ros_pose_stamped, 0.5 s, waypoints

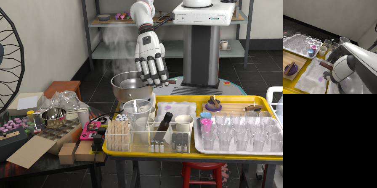R 684 -22 165, -3 31 -95, 99 16 2, 50, tips 22 31 177, 29 102 178, 5 102 178, -18 103 173, -39 106 155. Base. Camera 1780 273 661, -84 -31 -44, -32 95 -5
pose: {position: {x: 0.6844, y: -0.0225, z: 0.1649}, orientation: {x: -0.640, y: -0.752, z: -0.108, w: 0.113}}
gripper: {position: 0.0500}
thumb: {thumb_x: 0.0215, thumb_y: 0.0308, thumb_z: 0.1766}
index: {index_x: 0.0295, index_y: 0.1023, index_z: 0.1784}
middle: {middle_x: 0.0054, middle_y: 0.1018, middle_z: 0.1781}
ring: {ring_x: -0.0176, ring_y: 0.1028, ring_z: 0.1729}
little: {little_x: -0.0392, little_y: 0.1056, little_z: 0.1552}
base: {forward: 0.0000, left: 0.0000, turn_left: 0.000}

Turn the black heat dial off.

pose: {position: {x: 0.6848, y: -0.0222, z: 0.1856}, orientation: {x: -0.640, y: -0.752, z: -0.108, w: 0.113}}
gripper: {position: 0.0501}
thumb: {thumb_x: 0.0217, thumb_y: 0.0308, thumb_z: 0.1767}
index: {index_x: 0.0295, index_y: 0.1024, index_z: 0.1783}
middle: {middle_x: 0.0054, middle_y: 0.1025, middle_z: 0.1780}
ring: {ring_x: -0.0176, ring_y: 0.1025, ring_z: 0.1729}
little: {little_x: -0.0389, little_y: 0.1050, little_z: 0.1551}
base: {forward: 0.0000, left: -0.0001, turn_left: 0.000}
